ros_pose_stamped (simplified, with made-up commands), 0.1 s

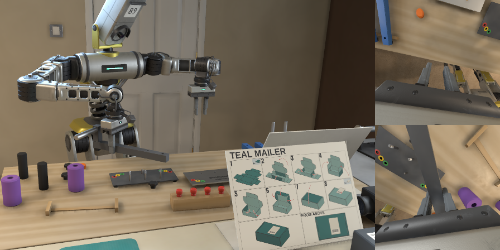R 426 -135 144, 0 -1 -100, 55 -84 1, 26. L 339 308 216, 0 1 -100, -26 -97 -1, 30. Base. Camera 1766 -696 670, -80 53 -28, 54 84 4
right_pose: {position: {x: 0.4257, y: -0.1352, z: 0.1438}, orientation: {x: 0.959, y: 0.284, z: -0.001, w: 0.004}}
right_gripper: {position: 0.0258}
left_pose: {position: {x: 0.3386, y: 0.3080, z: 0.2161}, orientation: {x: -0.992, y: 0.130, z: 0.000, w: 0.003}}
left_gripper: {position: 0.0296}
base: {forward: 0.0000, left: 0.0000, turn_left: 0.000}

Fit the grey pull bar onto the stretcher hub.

right_pose: {position: {x: 0.4010, y: -0.0858, z: 0.1418}, orientation: {x: 0.982, y: 0.191, z: -0.003, w: -0.001}}
right_gripper: {position: 0.0003}
left_pose: {position: {x: 0.3384, y: 0.3083, z: 0.2161}, orientation: {x: -0.992, y: 0.130, z: -0.001, w: 0.003}}
